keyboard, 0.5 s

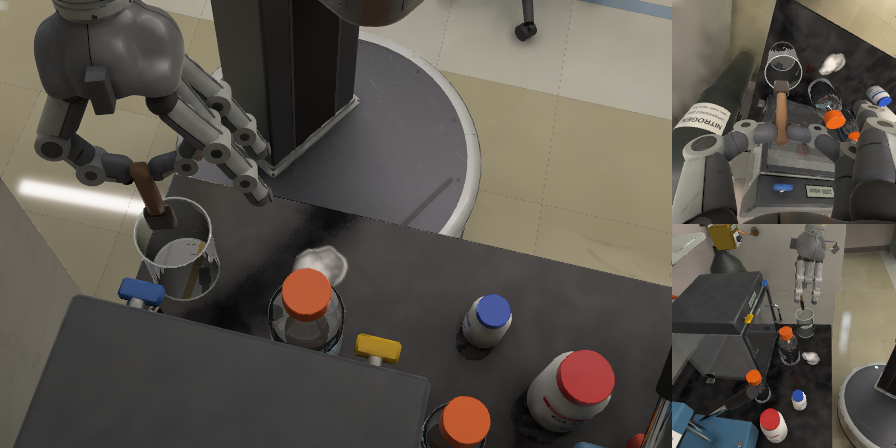R -149 673 351, 8 94 -33, 99 -5 9, 10, tips 0 -20 158, 30 99 175, 0 13 160, -30 99 175. Camera 920, 3 91 41, 100 -3 0

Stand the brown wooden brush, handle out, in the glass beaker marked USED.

> f17 w2 x10
